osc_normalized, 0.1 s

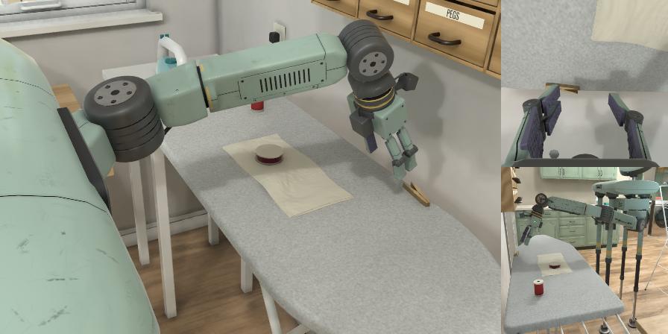R 344 -765 962, 15 -43 -89, 99 14 10, 72. Camera -326 -158 1429, 78 -39 -49, -44 -90 1

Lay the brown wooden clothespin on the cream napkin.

[-0.042, -0.026, 0.001, -0.032, 0.028, 0.113, -0.20]
